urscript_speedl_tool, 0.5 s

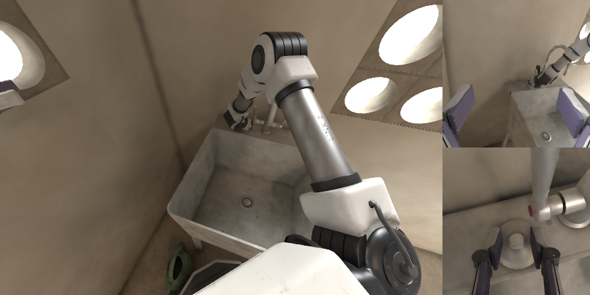R 135 565 647, 39 70 60, 84 -1 -54, 35. L -414 177 309, 66 7 74, 74 -15 -65, 96. Camera 1457, 0 75 66, 100 0 0

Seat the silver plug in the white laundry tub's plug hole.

speedl(in_tool([0.000, 0.000, 0.000, 0.00, 0.00, 0.00]), a=5) # right
rq_move(255) # right
speedl(in_tool([0.000, 0.000, 0.000, 0.00, 0.00, 0.00]), a=5) # left
rq_move(0) # left
